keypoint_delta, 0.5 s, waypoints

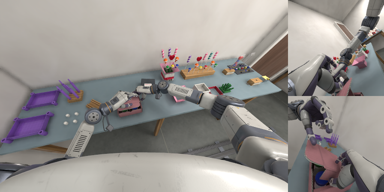R -62 576 390, -51 83 -20, -83 -43 35, 32, tips 14 15 124, 15 80 125, 6 44 66, -10 42 59, -22 41 53. L -63 474 313, 56 68 46, -53 73 -43, 32, tips 15 -14 124, 15 -80 125, 7 -44 75, -10 -40 66, -22 -39 59. Base. Head 0 54. Camera 668, 0 81 59, 100 0 0

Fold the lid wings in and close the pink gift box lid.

R500502500490494504512506495t501503500i500495500m500500504r500499504l500499503 L500515494498503497503496501t500501500i500500500m500500500r500499500l500500500 B500500500 E501500
